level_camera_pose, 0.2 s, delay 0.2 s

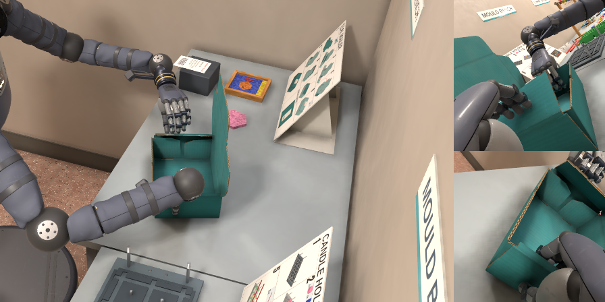R -20 1044 1059, -1 100 4, -11 -4 99, 3, tips 15 42 122, 20 60 124, 4 61 125, -12 61 120, -27 61 108. L -55 990 1332, 19 80 -57, -26 60 76, 78, tips 15 0 125, 21 -93 125, 4 -93 125, -12 -92 121, -28 -96 106. Base. Camera 1838, 7 62 78, 99 -11 0
R495761515499600504489496599003t500500500i500500500m500500500r500500500l500500500 L486747583519580443474560576078t500500500i500500500m500500500r500500500l500500500 B500500500

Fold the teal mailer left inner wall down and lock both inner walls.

R495762515500600504489496599000t501522490i500482493m501494497r500496498l501498500 L488748579518579442476561576058t500490500i500511500m500510500r500509500l501512503
